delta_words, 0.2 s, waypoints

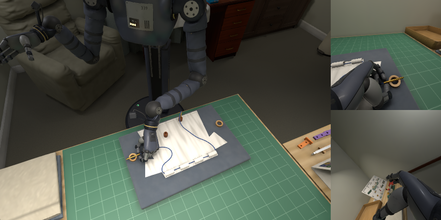R -540 416 554, 16 19 -97, -97 -12 -19, 96, tips 15 -12 123, 21 106 124, 4 106 125, -13 107 122, -28 104 102. L -121 794 356, -53 81 -25, -42 0 91, 4, tips 18 -33 106, 18 -61 108, 7 -43 73, -10 -39 65, -22 -40 59. Base. Camera 817, 0 79 61, 100 0 0

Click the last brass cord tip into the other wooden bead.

R right 0 L right 0 tipaway 0 close 1t500498500i500503500m500500500r500500500l501500501 B500500500
